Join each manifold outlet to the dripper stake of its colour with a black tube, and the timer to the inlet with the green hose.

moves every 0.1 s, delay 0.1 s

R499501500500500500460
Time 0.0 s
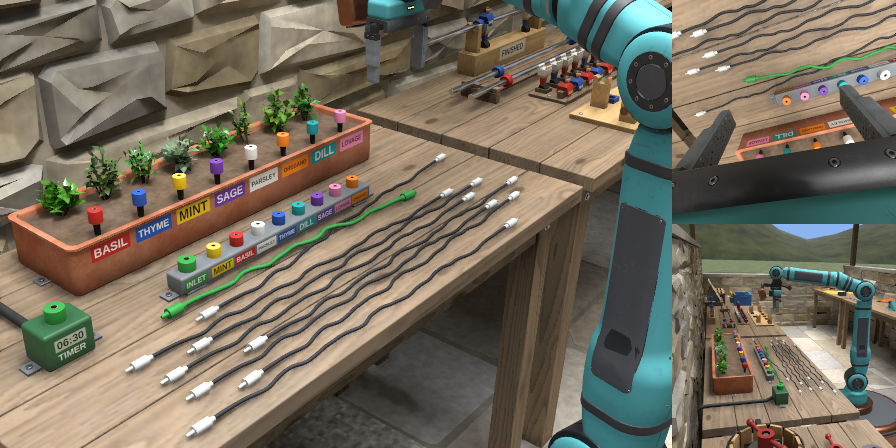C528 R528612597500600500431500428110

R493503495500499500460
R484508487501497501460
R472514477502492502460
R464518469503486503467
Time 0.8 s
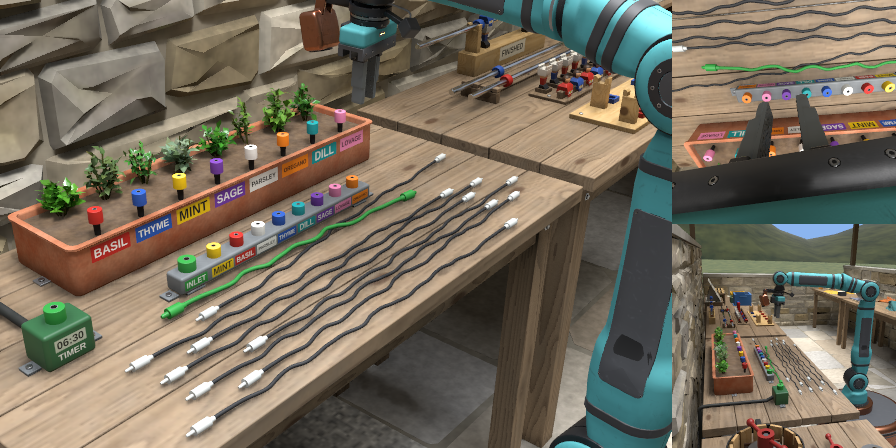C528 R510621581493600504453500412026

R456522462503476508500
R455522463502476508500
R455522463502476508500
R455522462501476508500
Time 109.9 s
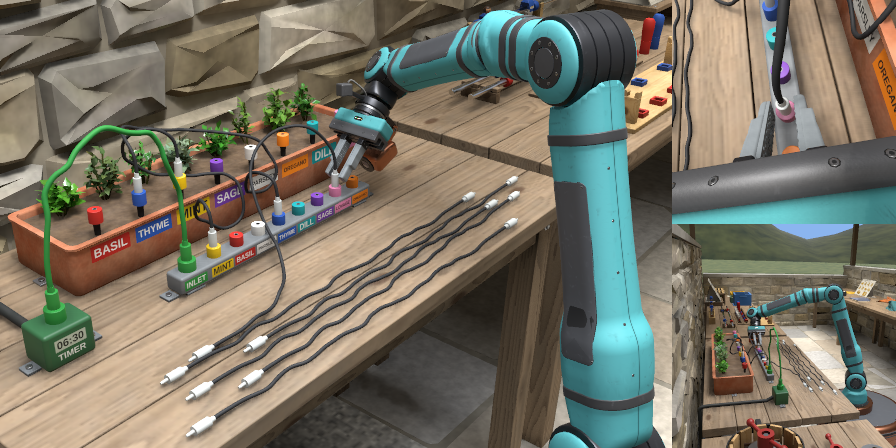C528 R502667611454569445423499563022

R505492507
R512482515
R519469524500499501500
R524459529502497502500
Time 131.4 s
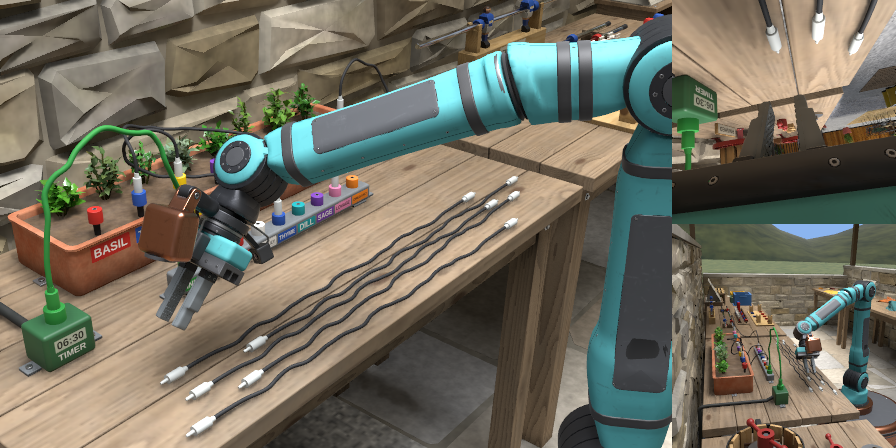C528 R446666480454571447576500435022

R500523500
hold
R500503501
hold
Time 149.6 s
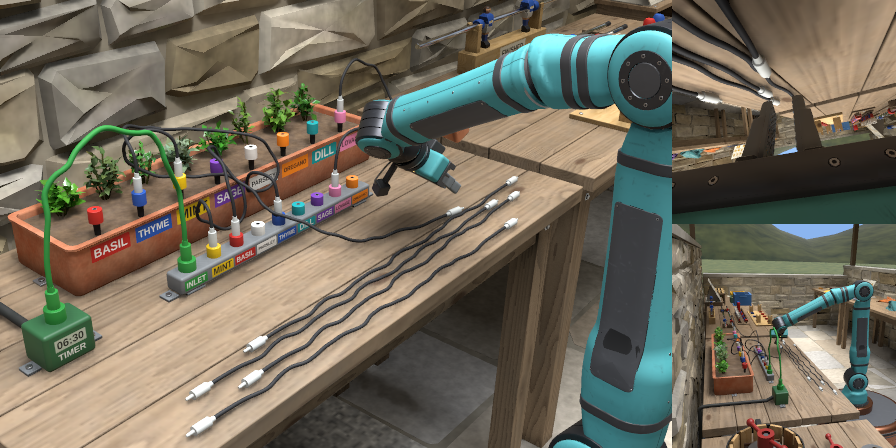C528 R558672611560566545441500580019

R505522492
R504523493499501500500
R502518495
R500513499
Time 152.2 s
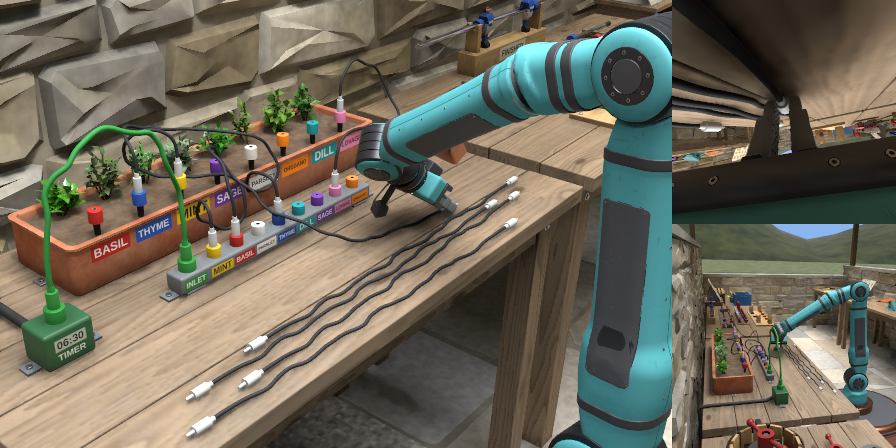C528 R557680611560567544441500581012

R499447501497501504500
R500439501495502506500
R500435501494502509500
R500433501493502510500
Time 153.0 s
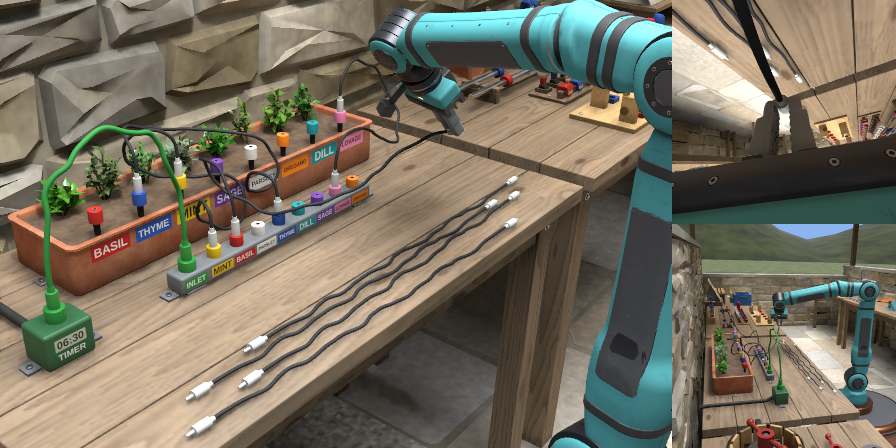C528 R557637611547583531444500583012

R484436495492502512500
R471442490492503512500
R459450486492503512500
R447463481492503512500
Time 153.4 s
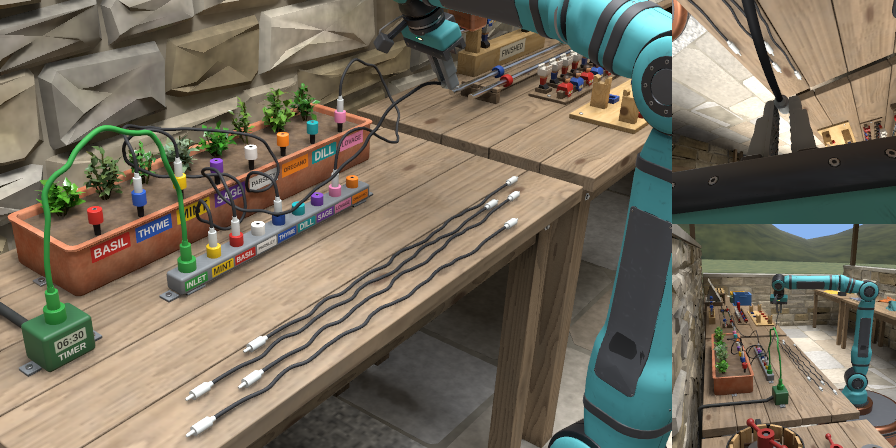C528 R549616608535591522447500585012

R438476477492502513500
R433488475491502514500
R430496474491502514500
R429500474491503514500
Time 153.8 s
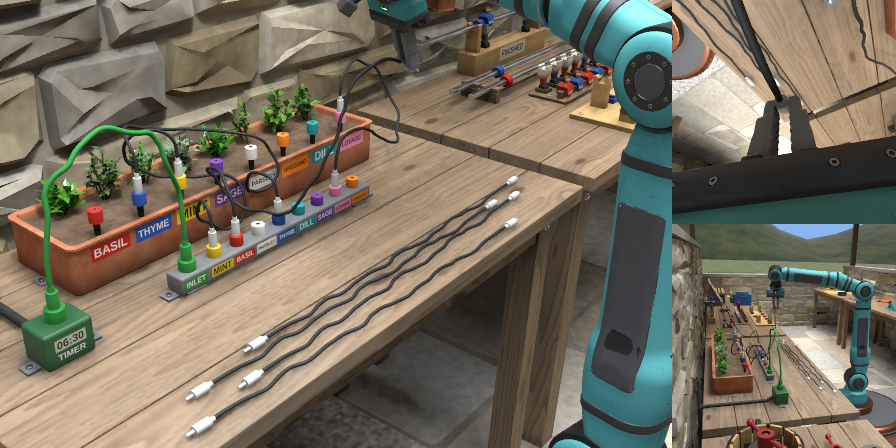C528 R528609600521597513449500586012

R429502474492503514500
R429502474492503514500
R429502474492503514500
R428503474492503514500
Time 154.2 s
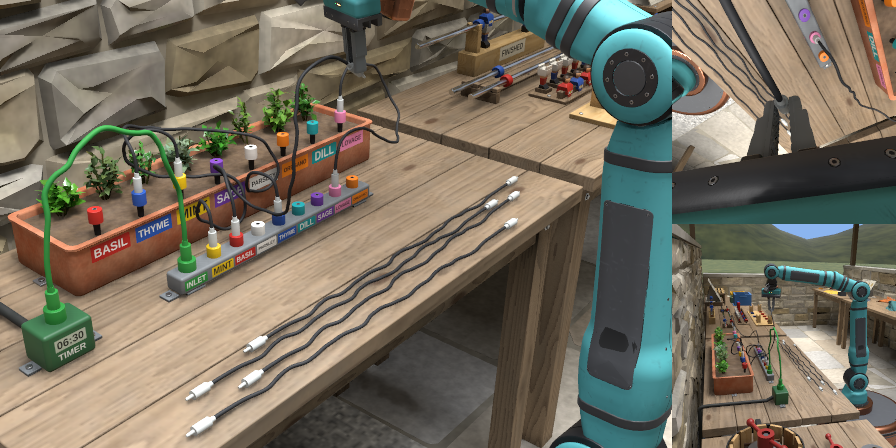C528 R505609591506600503451500587012

R429503474492503514500
R429503474492502515500
R429502474492502515500
R428502474493503515500
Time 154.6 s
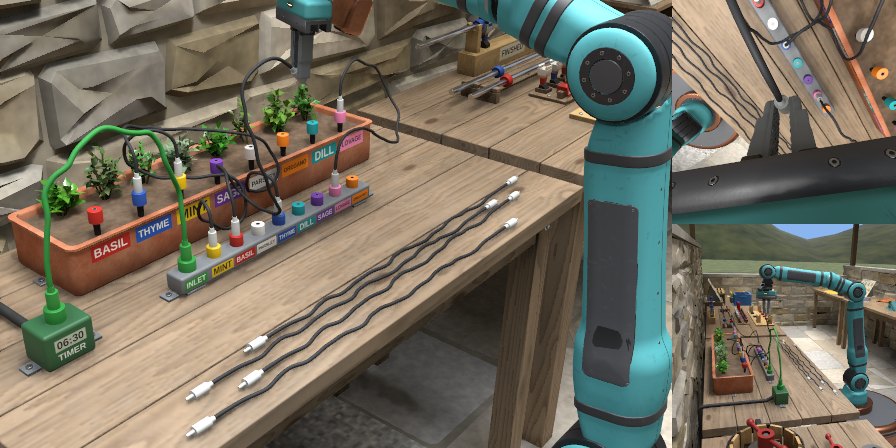C528 R481609582490599494453500589012

R428502474493503515500
R429503473493503515500
R429503474492503515500
R429503474492503515500
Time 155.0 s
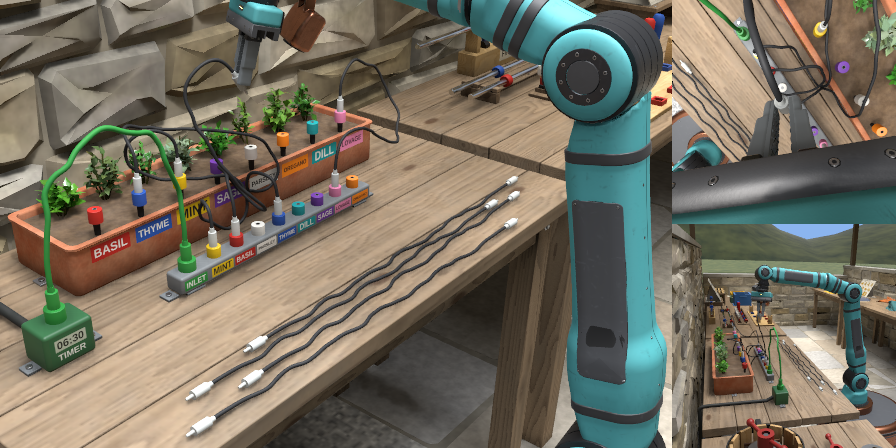C528 R457609572473596487456500590012

R429503474493503515500
R429503474493503515500
R429503474494503515500
R430506475493503515500
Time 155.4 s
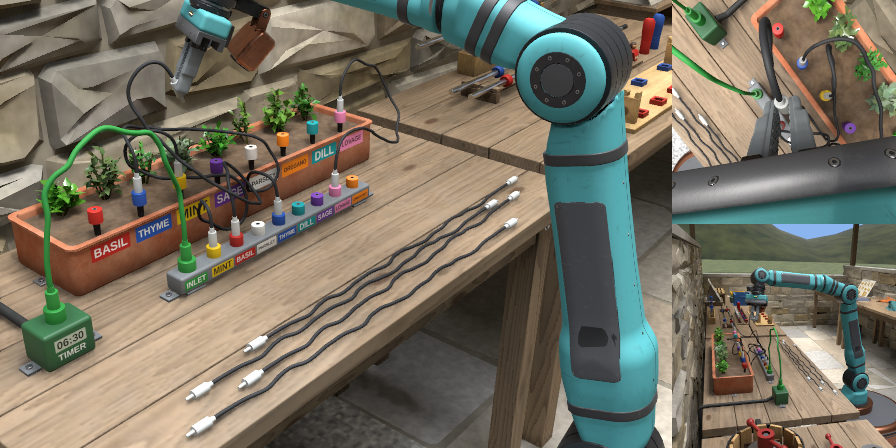C528 R434609563458589481459500591012

R431511475494503515500
R435522477494503515500
R441533479494503514500
R454548484494502513500
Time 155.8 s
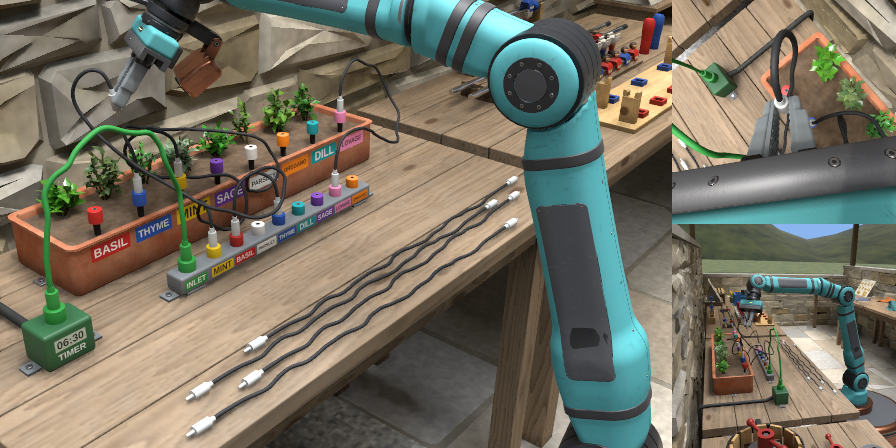C528 R412614555443579477462500592012

R467558489495502511500
R481562494497502508500
R491561498
R497551500
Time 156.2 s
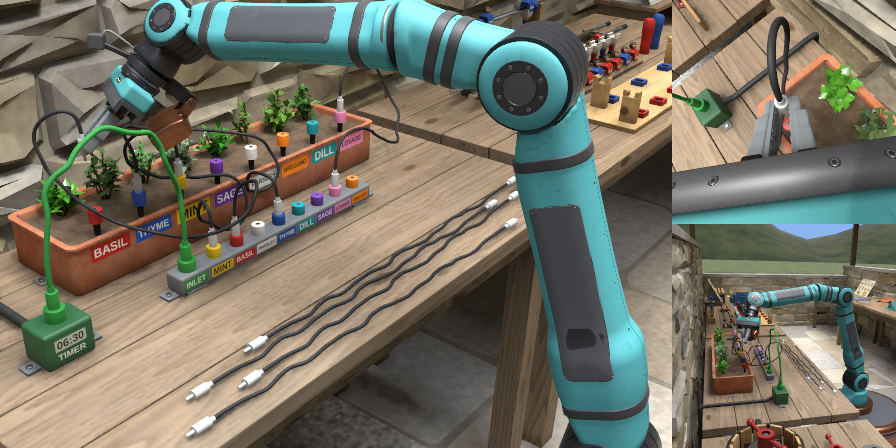C528 R403633551435571474463500593012

R500539501
R500523501500500500500
hold
hold
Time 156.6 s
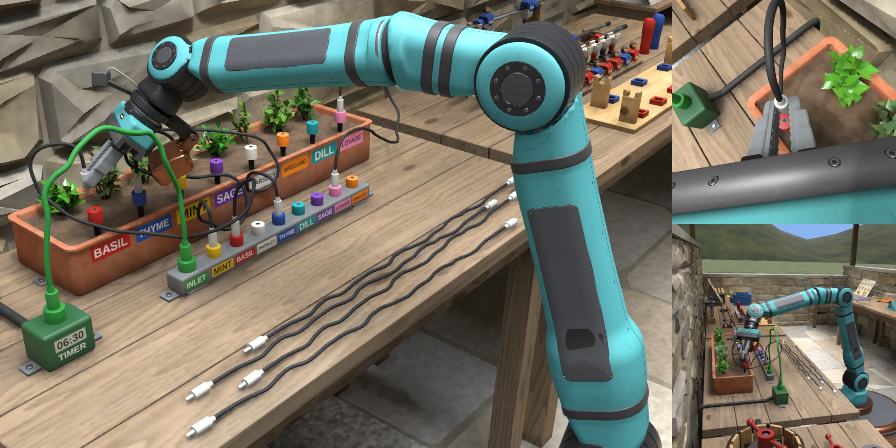C528 R403643551434571474464500593012

R500502502
hold
R500502501
R502505500
R505509498
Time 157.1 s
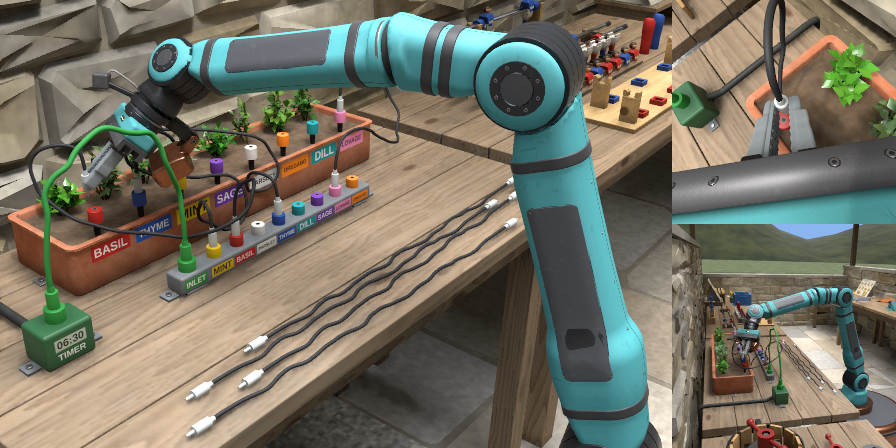C528 R403644551434571475464500593012

R506512498
R506512498
R503509499
R501506500
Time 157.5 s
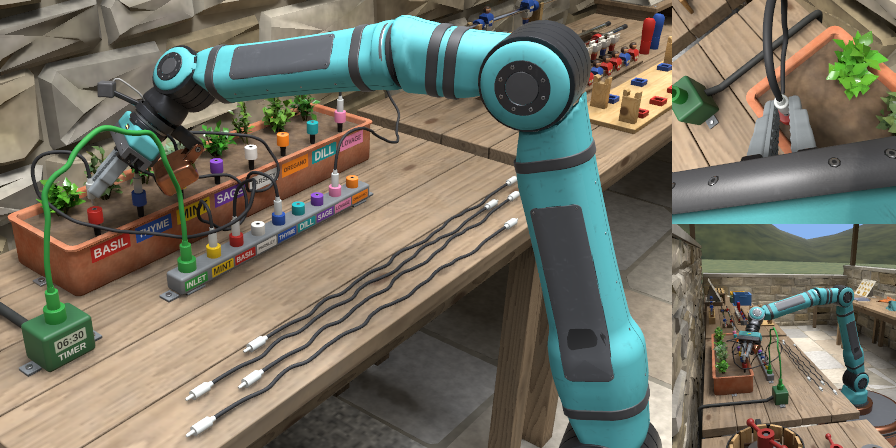C528 R405647550434571475464500593012

R500505501
R500506501
R500508501
R499509501500500499500
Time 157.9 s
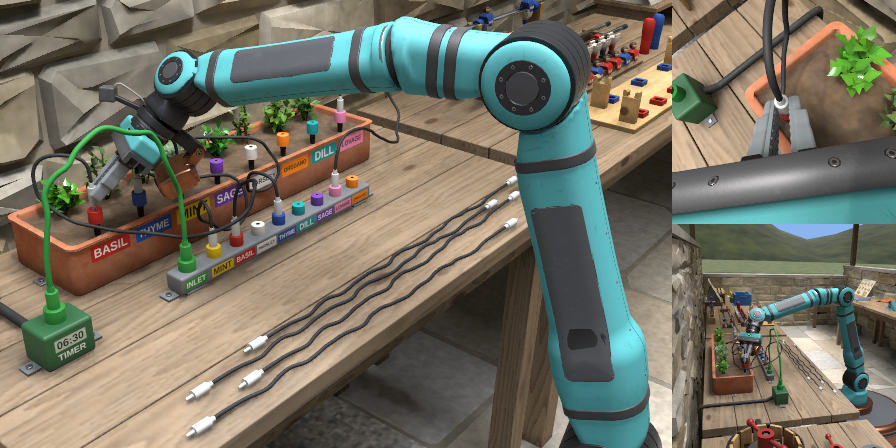C528 R405649550434571475464500593012

R498512501501500498500
R497516501501500497500
R497520501501500496500
R496523500501500496500
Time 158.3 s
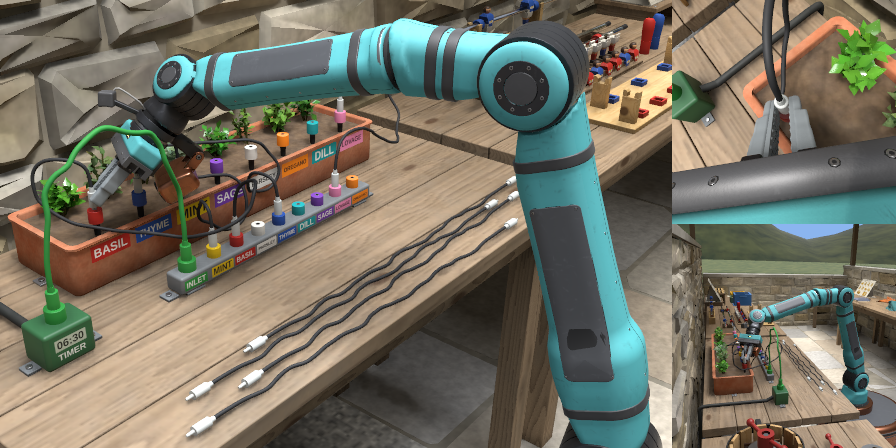C528 R405651550435572475464499593012

R496524500501500496500
R495523500501500496500
hold
R496521501
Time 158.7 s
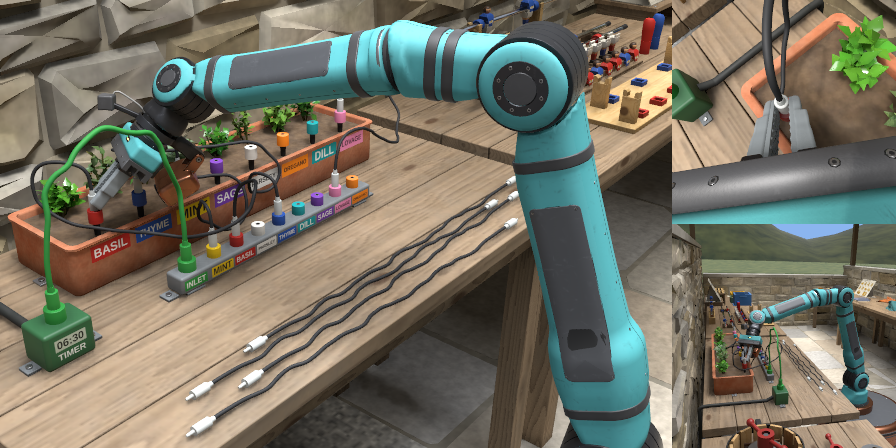C528 R405651550435572475463499593012

R498512501500500498500
R500502502499500501500
R500499502499500502500
R500498502
hold
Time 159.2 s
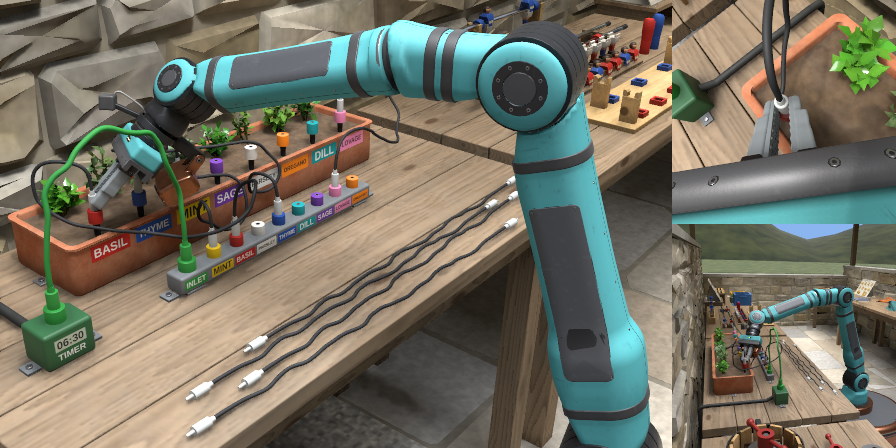C528 R405651550435571474463500593012

hold
R500498502500500501510
hold
hold
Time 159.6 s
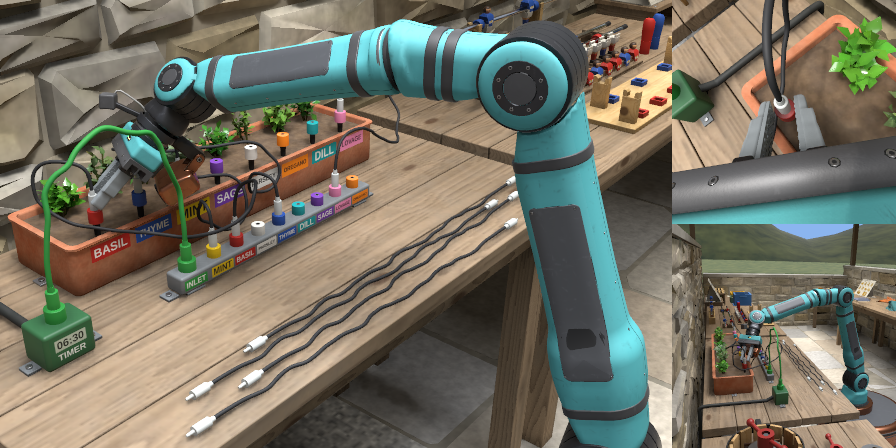C528 R405651550434571475463499593022

hold
R501499501
R509491504
R518481508
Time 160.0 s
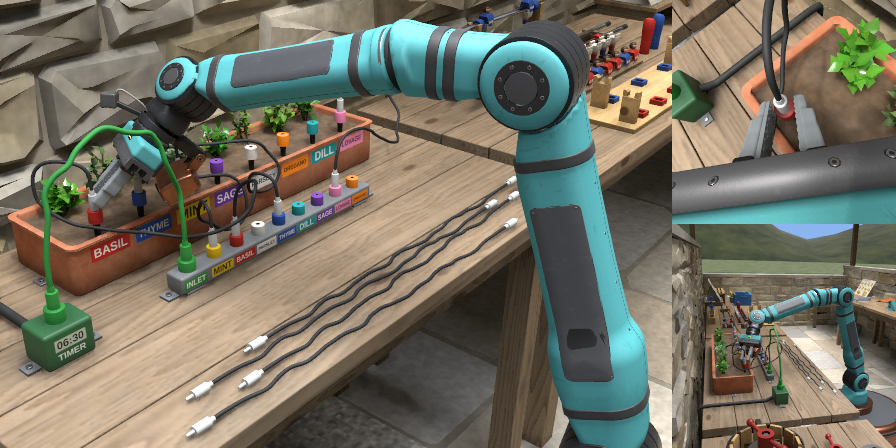C528 R406650551434571475463499593022

R530469513
R537461517500500498500
R542456520501499495500
R544453522503497492500
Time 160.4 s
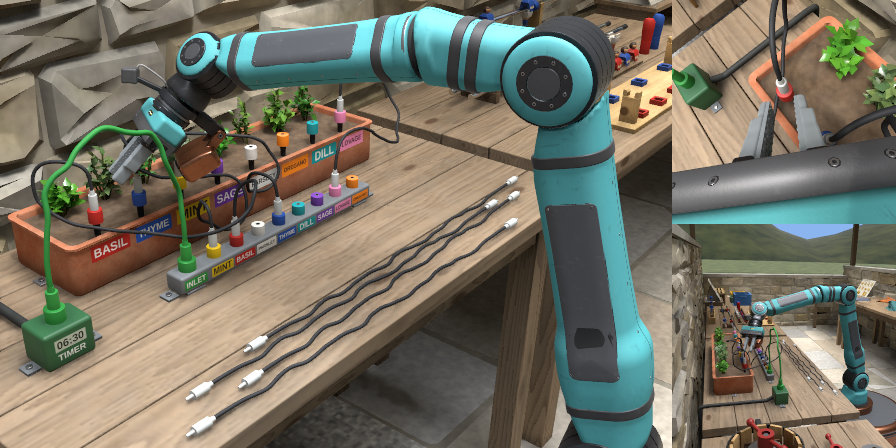C528 R417638555435572475463500593022

R546455523504496489500
R548457525505495488500
R552464527506496487500
R556471530506495486500
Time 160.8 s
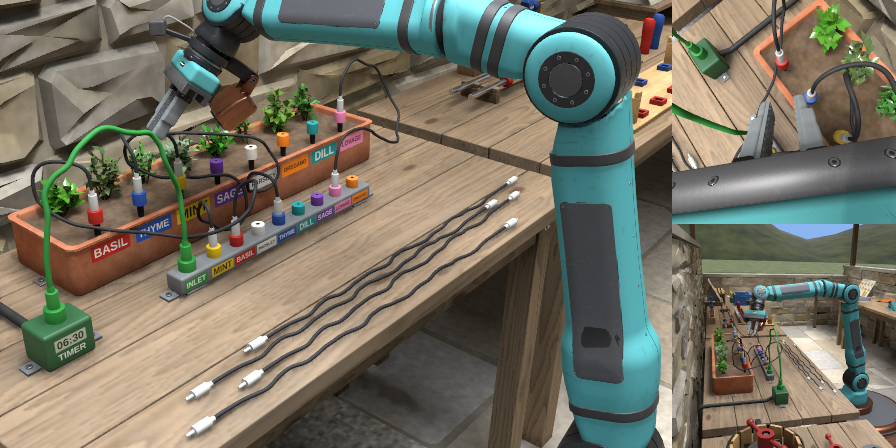C528 R434623563446581476459500591022

R560479532507495486500
R563486533506495486500
R564492534507495486500
R565497534507495486500
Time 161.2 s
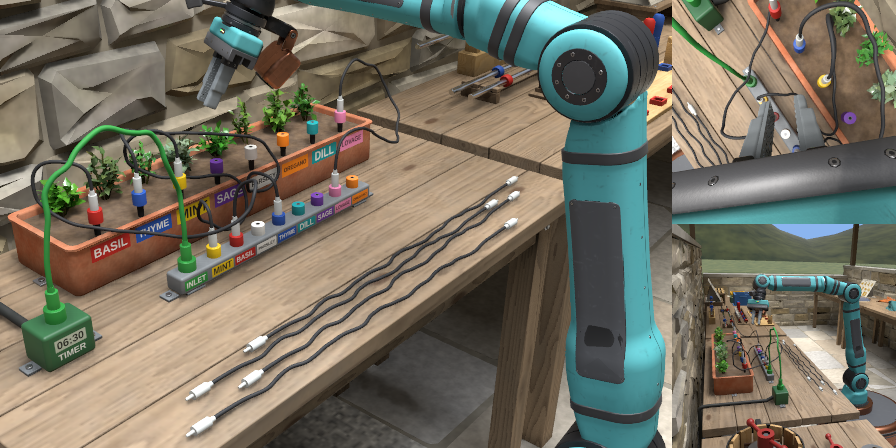C528 R455616574461590480454500589022

R565500534507495486500
R566501534508495486500
R566502534508495486500
R565502534508495486500
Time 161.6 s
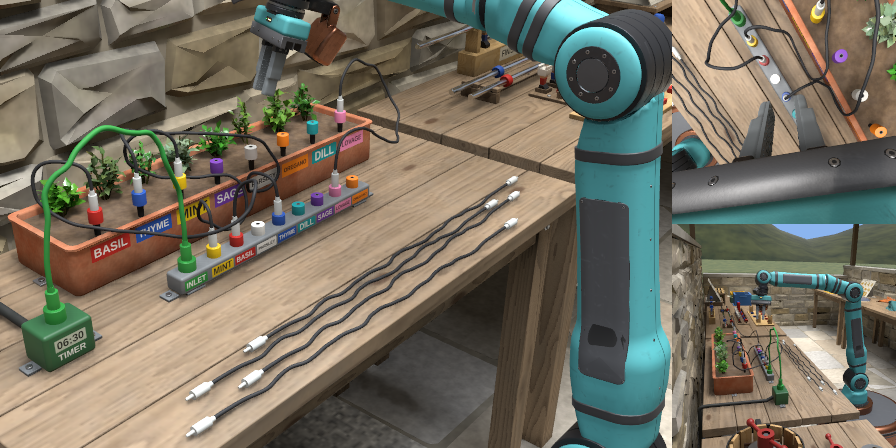C528 R477616585476596486448499586022

R565502534508495486500
R566502534508495486500
R566502534509495486500
R566502534509495486500
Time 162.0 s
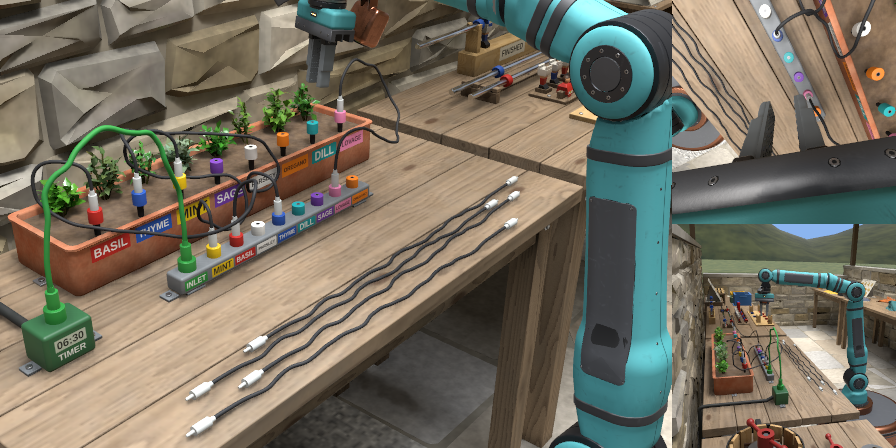C528 R499616596491599494444500583022

R565502535509495486500
R566502534509496487500
R565502534510495487500
R565502534510495487500
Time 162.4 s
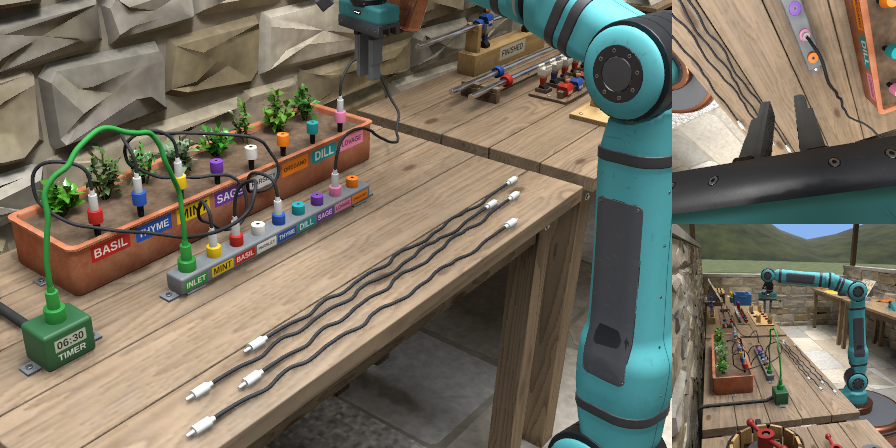C528 R522616607506600505439500580022

R565502534510495487500
R566503535510495487500
R565504534510495487500
R564508534510495487500
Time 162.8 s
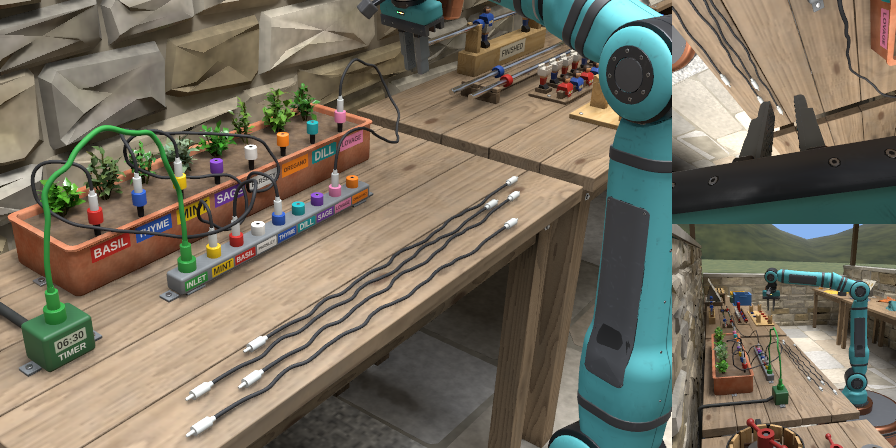C528 R544616619519597517435500576022

R563514533510495488500
R561521532511495488500
R559529530511495488500
R554536528511495488500
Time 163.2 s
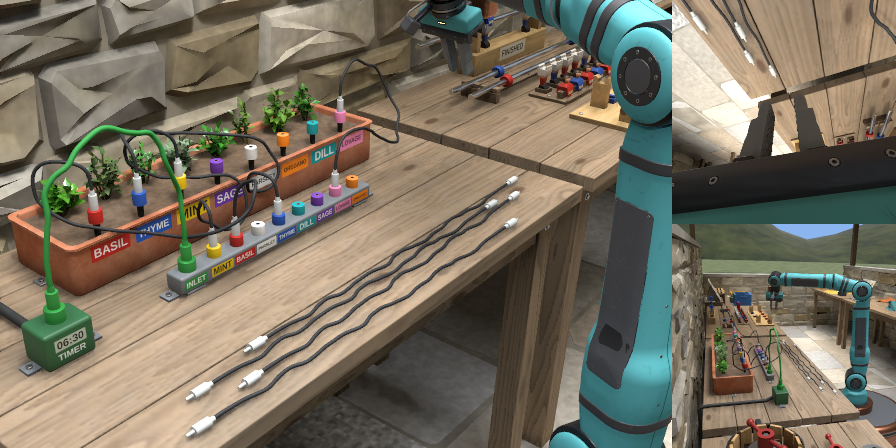C528 R565622629530591529431500572022

R549544526511495489500
R544550524511495489500
R540554521511495490500
R535558519511495490500
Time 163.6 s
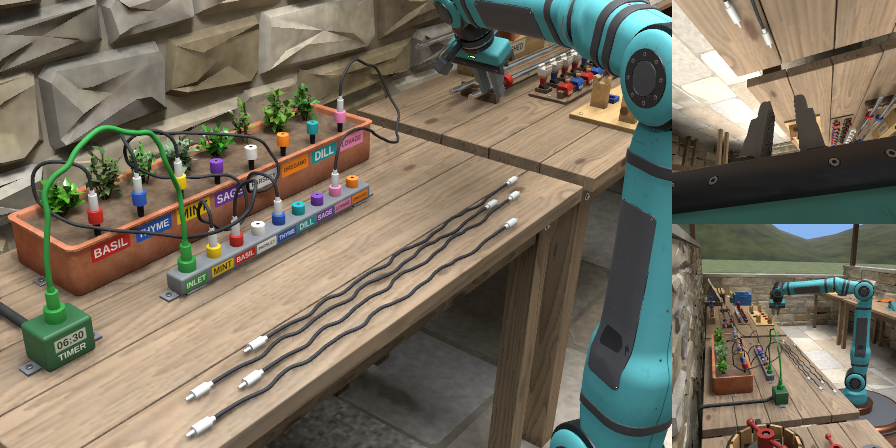C528 R582637637539582541427500568022

R531560517510496491500
R527562515510496491500
R520562511508497493500
R513558507505497495500
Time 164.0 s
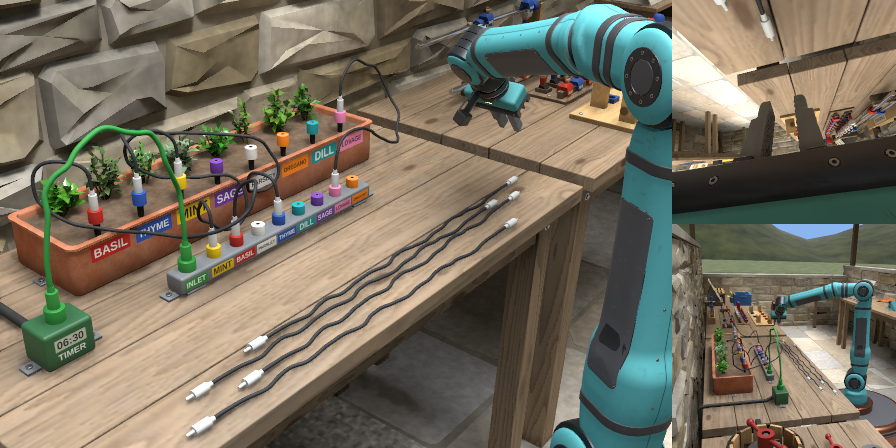C528 R592657643545573552424500565022

R506549504
R502539502501499499500
R500524501
hold
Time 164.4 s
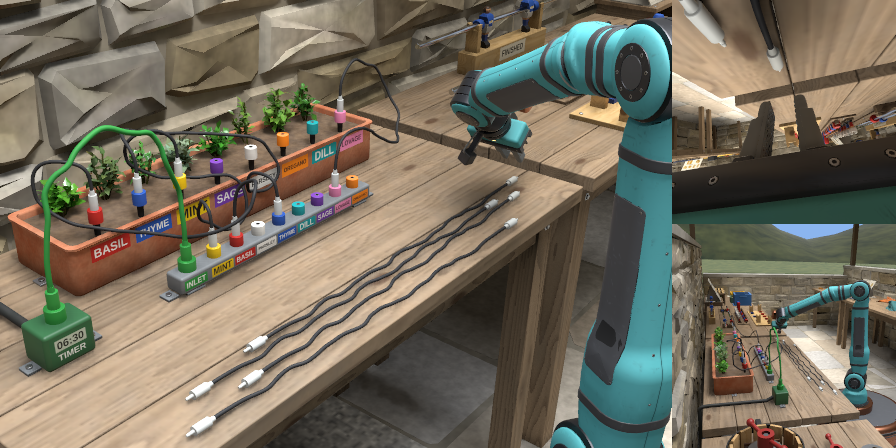C528 R594672644545571554423500564022

R499503500
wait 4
R498500500
hold
hold
hold
R499508499
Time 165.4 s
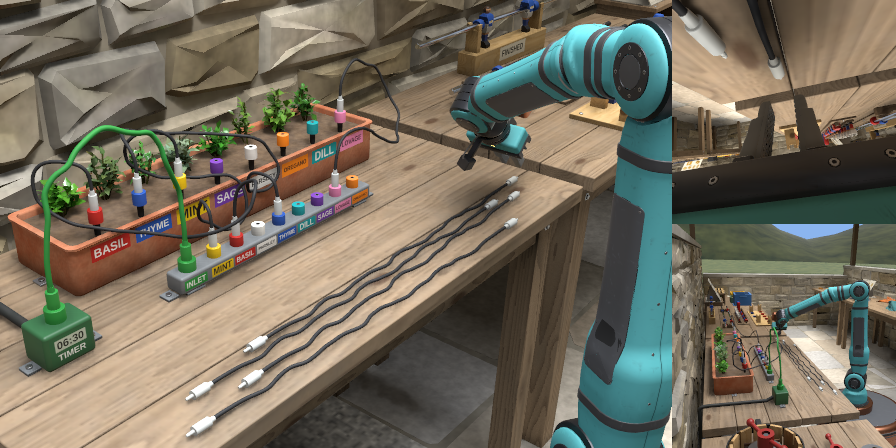C528 R594672644545571554423500564022

R499516499
R499522499
R499522499
R499521499
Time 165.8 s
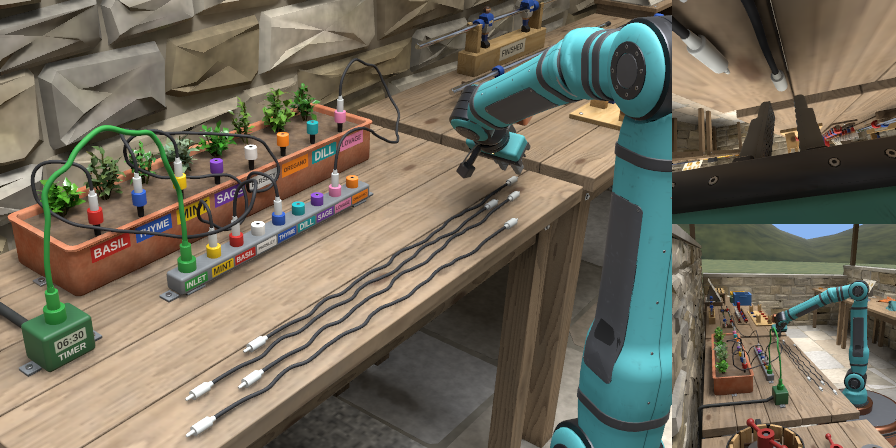C528 R594678643545571554423500564022

R499518500
R499513500
R499508500
R499504500
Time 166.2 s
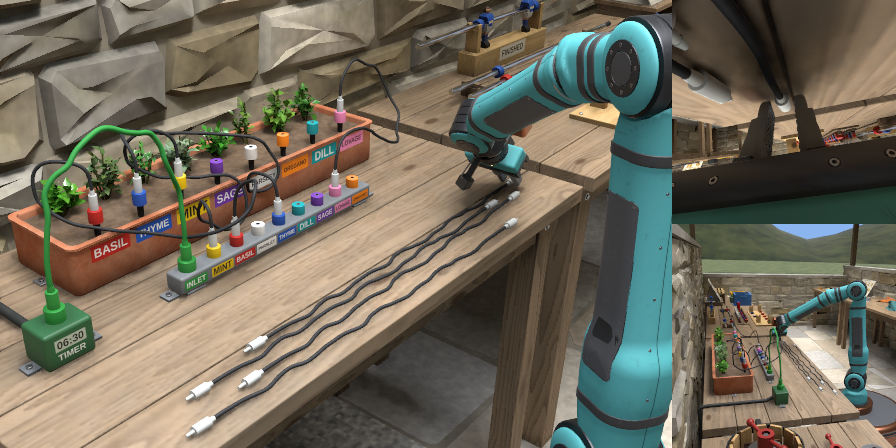C528 R594683643545571554423500564022

hold
hold
R499501500500500500493
hold
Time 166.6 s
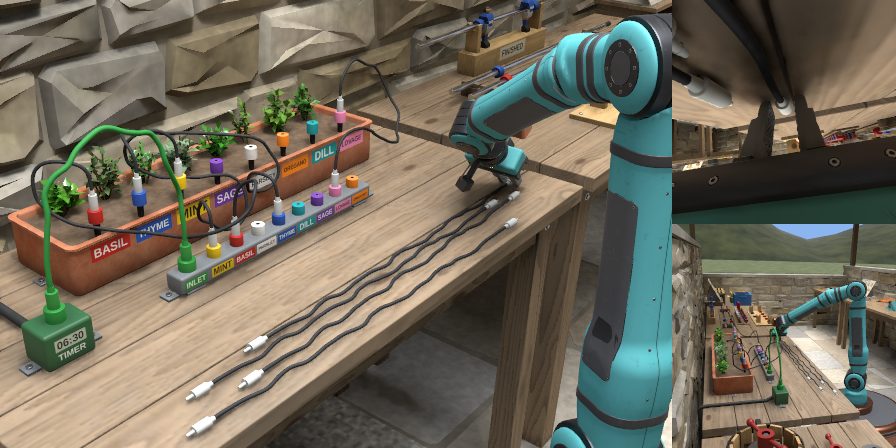C528 R594683643545571554423500564018

hold
hold
R499500500500500500485
hold
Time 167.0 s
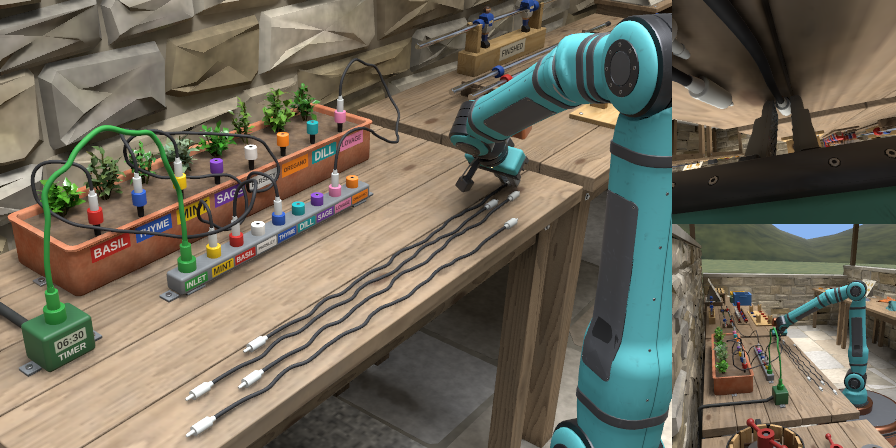C528 R594683643545571554423500564012

hold
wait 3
R498489500
R497476500499500500500
R493460499496500503500
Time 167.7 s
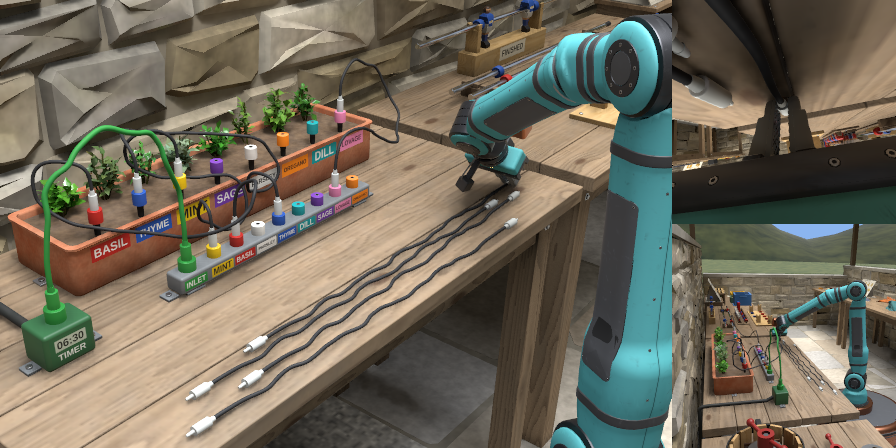C528 R593682643545571554423500564010

R488450497493500506500
R481443496489500509500
R477439495486500512500
R474438494484500513500
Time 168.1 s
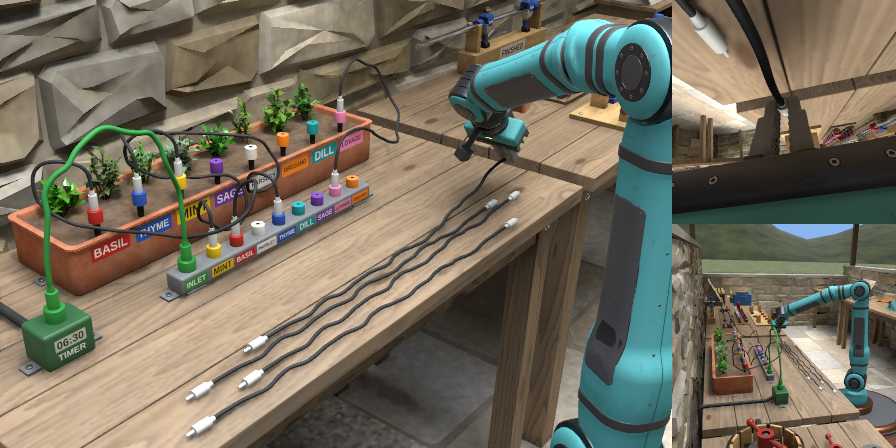C528 R589665642540578548423500564010

R472438494483500514500
R470438493482500514500
R468439493482500514500
R464441491482500515500
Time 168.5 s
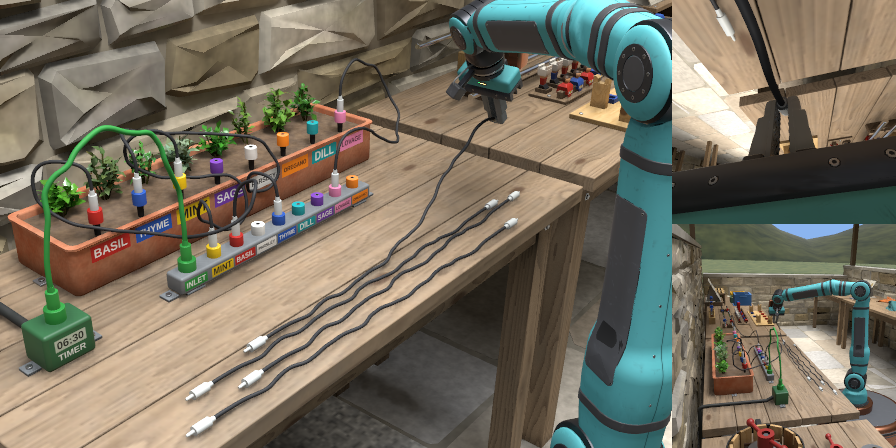C528 R580643640526591531423500564010

R458444490482500515500
R450450488482500515500
R443457487482500515500
R437468485481500515500
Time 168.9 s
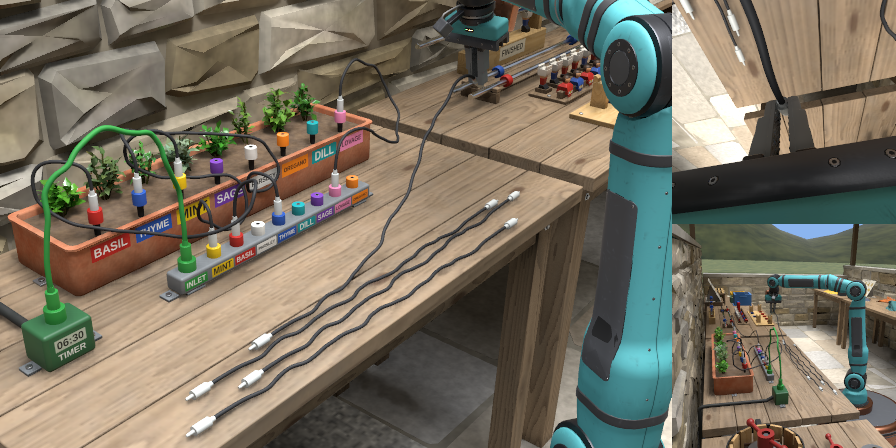C528 R566624636509599512423500564010

R432477484481500515500
R428488483480501515500
R427495482481501516500
R426503482481501516500
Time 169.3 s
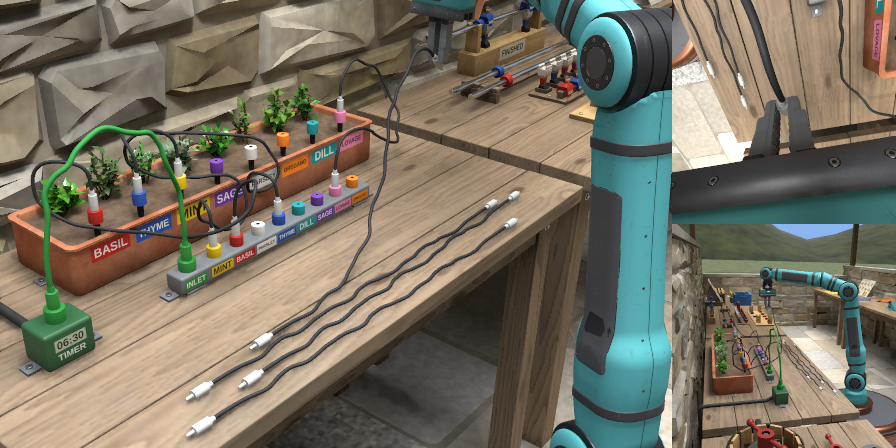C528 R543616630492599490423500564010

R428510482481500516500
R432523484481500515500
R439535486481500515500
R451549489481501515500
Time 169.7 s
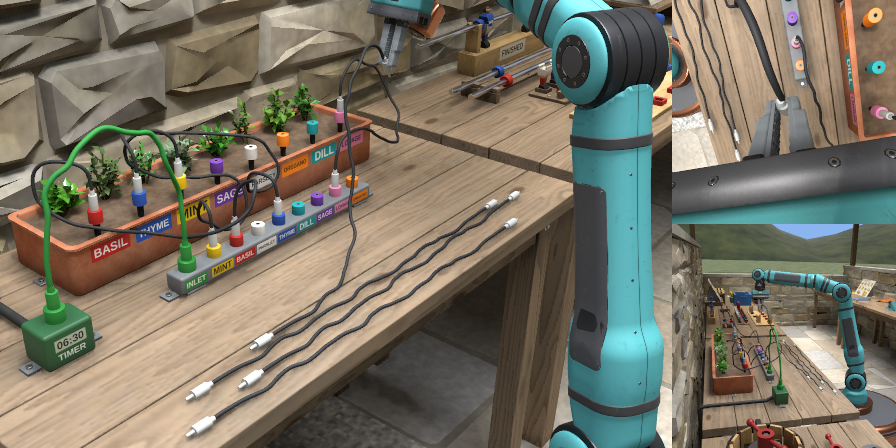C528 R520619624475592470423500563010

R464559492482501515500
R478566496483501514500
R488568498485501512500
R495566500488501508500
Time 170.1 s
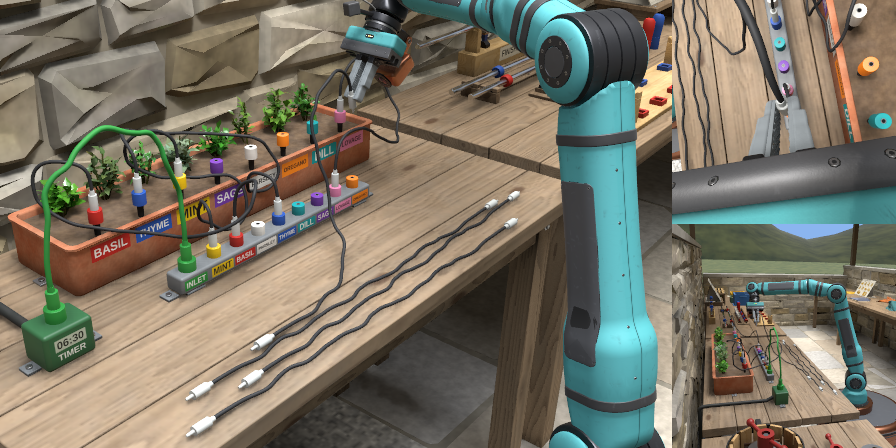C528 R508638621460578452423499563010

R498560500493501505500
R499549500
R499536500
R499522500
